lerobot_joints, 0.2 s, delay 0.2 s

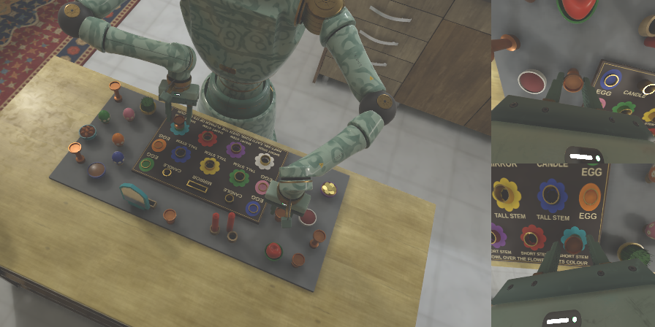R joints 92 27 -101 128 -154 99 60, 403 -57 72, 25 7 -97, 26 -97 -1, 49. L joints 83 52 -81 84 109 -99 -117, 561 339 51, -1 0 -100, 0 -100 0, 34. Torso joints 225. Base. Camera 1069 330 1096, -50 -12 -86, -37 92 9
{"right_j1.pos": 92.3, "right_j2.pos": 26.8, "right_j3.pos": -101.4, "right_j4.pos": 127.6, "right_j5.pos": -153.5, "right_j6.pos": 99.3, "right_j7.pos": 59.5, "right_grip.pos": 45, "left_j1.pos": 83.4, "left_j2.pos": 51.7, "left_j3.pos": -81.4, "left_j4.pos": 84.3, "left_j5.pos": 109.0, "left_j6.pos": -98.5, "left_j7.pos": -117.4, "left_grip.pos": 31, "t1.pos": 225.4, "forward.pos": 0.0, "left.pos": 0.0, "turn_left.pos": 0.0}

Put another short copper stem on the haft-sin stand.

{"right_j1.pos": 96.8, "right_j2.pos": 38.2, "right_j3.pos": -97.7, "right_j4.pos": 132.3, "right_j5.pos": -144.9, "right_j6.pos": 99.9, "right_j7.pos": 53.5, "right_grip.pos": 45, "left_j1.pos": 87.5, "left_j2.pos": 57.0, "left_j3.pos": -85.1, "left_j4.pos": 101.0, "left_j5.pos": 111.3, "left_j6.pos": -100.7, "left_j7.pos": -104.7, "left_grip.pos": 28, "t1.pos": 223.7, "forward.pos": 0.0, "left.pos": 0.1, "turn_left.pos": 0.0}
